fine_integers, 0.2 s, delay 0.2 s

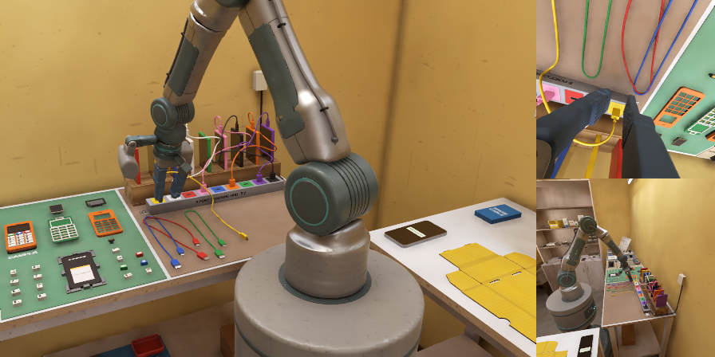R 445 334 68, 25 17 -95, -40 91 6, 24. Base. Camera -764 212 622, 91 -11 -39, -11 -99 3
44539,33396,6755,-5783,27975,1742,2396,0,0,0

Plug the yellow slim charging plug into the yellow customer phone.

42279,29930,6879,-6354,29668,308,2395,-15,8,3
